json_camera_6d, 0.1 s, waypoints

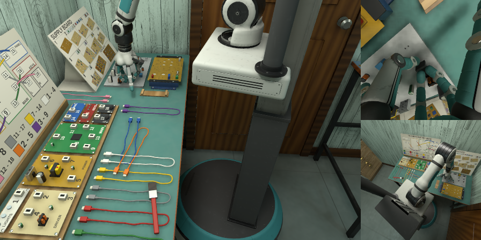R -247 -197 1284, -1 78 63, -100 -3 2, 18, tips 0 -17 147, 113 -37 129, 10 14 146, -10 14 146, -112 -36 130. Base. Camera 1461, 1 -78 -62
{"arm": {"position": [-0.247, -0.197, 1.284], "rotation": [-0.039, 0.625, -0.780, -0.999, -0.033, 0.024], "gripper": 0.018, "thumb": [0.000, -0.017, 0.147], "index": [0.113, -0.037, 0.129], "middle": [0.010, 0.014, 0.146], "ring": [-0.010, 0.014, 0.146], "little": [-0.112, -0.036, 0.130]}, "base": [0.000, 0.000, 0.000]}

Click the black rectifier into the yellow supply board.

{"arm": {"position": [-0.247, -0.197, 1.285], "rotation": [-0.048, 0.617, -0.786, -0.999, -0.036, 0.033], "gripper": 0.011, "thumb": [0.000, -0.012, 0.147], "index": [0.113, -0.037, 0.129], "middle": [0.008, 0.011, 0.146], "ring": [-0.007, 0.010, 0.146], "little": [-0.113, -0.037, 0.129]}, "base": [0.000, 0.000, 0.000]}
